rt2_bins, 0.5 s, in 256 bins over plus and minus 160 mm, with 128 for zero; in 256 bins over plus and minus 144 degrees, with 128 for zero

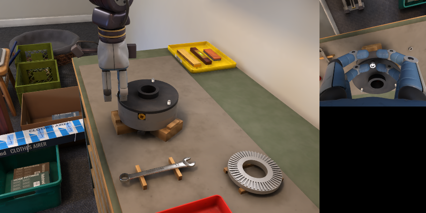R 736 213 108, 0 0 -100, 17 99 0, 14, tips 18 -15 131, 18 15 131, -18 15 131, -18 -15 131. Base. Camera 617 -377 483, 31 77 -56, 94 -35 4

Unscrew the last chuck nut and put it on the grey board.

0 134 137 128 128 128 87 252 128 133 128 128 122 128 128 122 128 128 134 128 128 128 128
